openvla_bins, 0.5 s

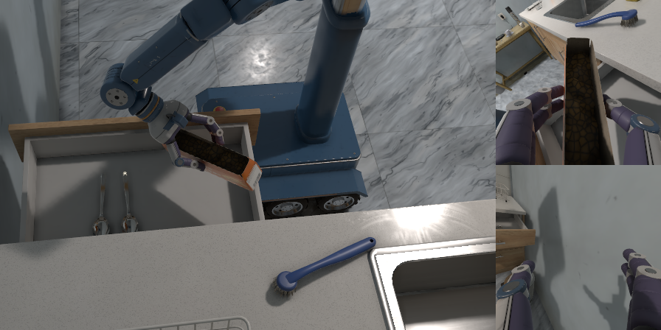R -454 -743 1536, -63 73 -26, -74 -67 -10, 126, tips 0 -75 146, 12 74 147, -12 74 147. L -85 -31 1303, 71 53 46, -52 84 -16, 48, tips 0 37 145, 12 -27 146, -12 -29 146. Camera 1308, 9 -52 -85

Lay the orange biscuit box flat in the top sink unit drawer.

128 128 128 128 128 128 255 128 128 128 128 128 128 128 128 128 122 137 142 140 182 179 68 128 128 128 128 128 128 128 128 128
